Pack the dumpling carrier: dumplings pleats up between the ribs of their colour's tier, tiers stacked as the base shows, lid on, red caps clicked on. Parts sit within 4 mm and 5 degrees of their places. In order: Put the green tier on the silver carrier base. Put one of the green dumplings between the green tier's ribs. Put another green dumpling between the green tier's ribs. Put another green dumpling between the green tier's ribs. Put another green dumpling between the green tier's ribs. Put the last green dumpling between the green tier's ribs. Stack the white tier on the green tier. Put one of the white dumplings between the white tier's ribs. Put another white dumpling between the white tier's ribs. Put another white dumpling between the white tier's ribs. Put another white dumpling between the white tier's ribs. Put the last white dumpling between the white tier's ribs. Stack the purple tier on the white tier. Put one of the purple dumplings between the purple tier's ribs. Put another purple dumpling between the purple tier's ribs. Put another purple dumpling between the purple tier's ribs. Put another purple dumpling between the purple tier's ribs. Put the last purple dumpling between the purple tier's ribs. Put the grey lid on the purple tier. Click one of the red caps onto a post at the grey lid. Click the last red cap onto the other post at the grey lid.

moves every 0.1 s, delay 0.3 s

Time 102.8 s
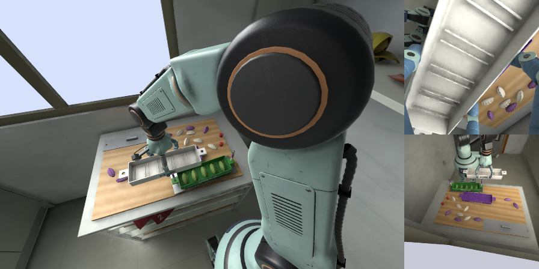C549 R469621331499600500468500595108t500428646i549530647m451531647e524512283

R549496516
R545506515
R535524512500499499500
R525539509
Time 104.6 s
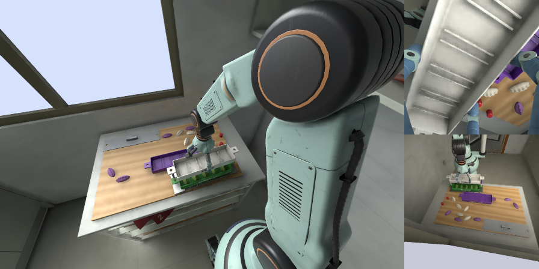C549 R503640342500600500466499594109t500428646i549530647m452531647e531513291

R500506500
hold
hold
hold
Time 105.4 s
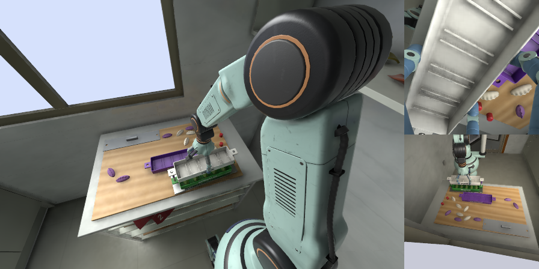C549 R503645342500600501466499594109t500428646i549530647m452531647e530515293

R500521500
R500516500
R500510500
R500507500t499511502i498495500m507492500
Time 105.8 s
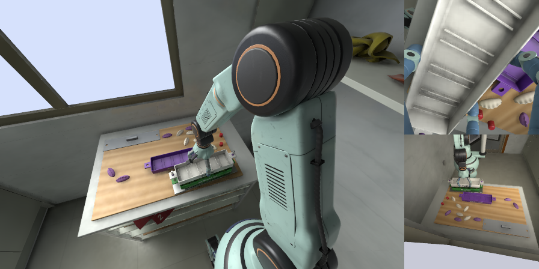C549 R503654342500600501466499594109t500428646i549530647m452531647e527519299

R501504500t500504501i500498500m502497500
Rt500499500i501500500m499500500
Rt500497500i503501500m497501500
Rt500495499i504502500m495502500
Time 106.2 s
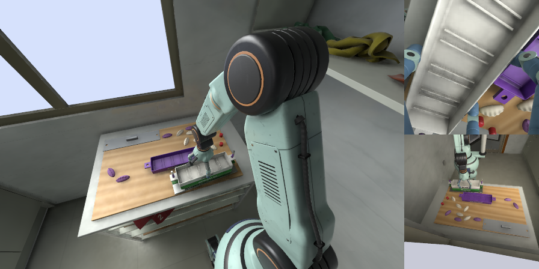C549 R503658342500600501466499594109t500428646i550530647m452531647e525521302

Rt500489499i516508499m482508499
Rt500494500m483507499
Rt500502501i510505499m488504499
Rm497500500
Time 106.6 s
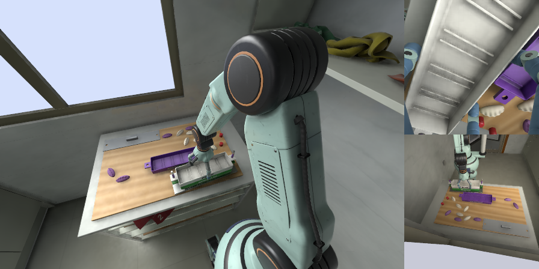C549 R503658342500600501466499594122t500421645i555533647m446534647e525521302

Rt500506501
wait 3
R499493500
R499486500
R500479503500501500500
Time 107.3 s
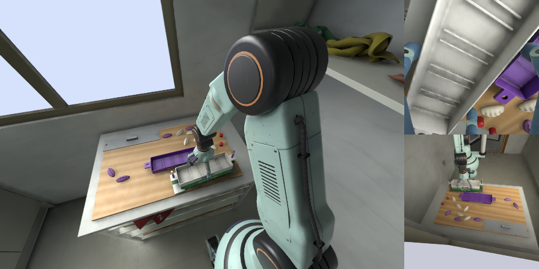C549 R503658342500600501466499594135t500424646i565538646m435538646e525521302

R500477508500503500500t500505500i494496500m505496500
R498483515499505500500t500511500i489493500m511493500
R497493520499506500500t500511500i489493500
R497499523500507500500t500509500i489494500m510494500
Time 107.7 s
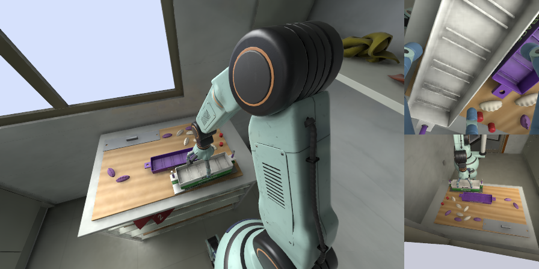C549 R503651343500600501467499595135t500424646i565538646m435538646e528517297

R497500524500507500500t500506500i489494500m511494500
R497502525500507500500t500504500i489494500m511494500
R497504526500508500500t500505500i489494500m511494500
R496505527500508500500t500507500i489494500m511494500
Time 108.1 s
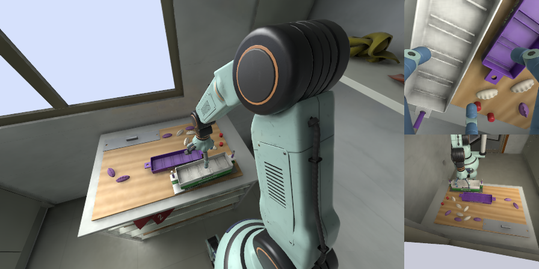C549 R502648351500600500477500597107t500437647i552530646m447530646e528520301

R496506528500508500500t500509500i489494500m511494500
R497506527499508500500t500510500i490494500m510494500
R497506527500508500500t500509500i490494500m510494500
R496507527500508500500t500511500i490494500m510494500
